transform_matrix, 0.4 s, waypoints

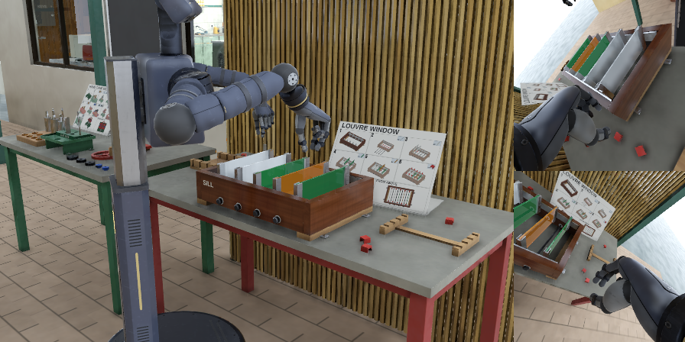R 340 -420 331, 0 0 -100, 96 30 0, 20, tips 16 29 124, 24 64 126, 6 65 125, -10 40 66, -21 39 59. L 463 346 202, 0 -1 -100, -2 100 -1, 23, tips 15 -21 124, 15 -73 125, 6 -43 74, -10 -40 66, -22 -39 59. Base. Camera -256 -1725 683, 31 91 -28, 95 -32 -1
right matrix: -0.295 0.955 -0.002 0.340 0.955 0.295 0.001 -0.420 0.001 -0.002 -1.000 0.331; gripper: 0.020; thumb: 0.016 0.029 0.124; index: 0.024 0.064 0.126; middle: 0.006 0.065 0.125; ring: -0.010 0.040 0.066; little: -0.021 0.039 0.059
left matrix: -1.000 -0.018 0.002 0.463 -0.018 1.000 -0.010 0.346 -0.001 -0.010 -1.000 0.202; gripper: 0.023; thumb: 0.015 -0.021 0.124; index: 0.015 -0.073 0.125; middle: 0.006 -0.043 0.074; ring: -0.010 -0.040 0.066; little: -0.022 -0.039 0.059
base: 0.000 0.000 0.000

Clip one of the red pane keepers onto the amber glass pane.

right matrix: -0.295 0.955 -0.003 0.340 0.955 0.295 0.000 -0.420 0.001 -0.002 -1.000 0.331; gripper: 0.021; index: 0.024 0.065 0.125; middle: 0.007 0.065 0.126
left matrix: -1.000 -0.009 -0.002 0.463 -0.009 1.000 -0.005 0.408 0.002 -0.005 -1.000 0.133; gripper: 0.021; index: 0.015 -0.073 0.126; middle: 0.007 -0.044 0.074; little: -0.021 -0.039 0.059
base: 0.000 0.000 -0.001
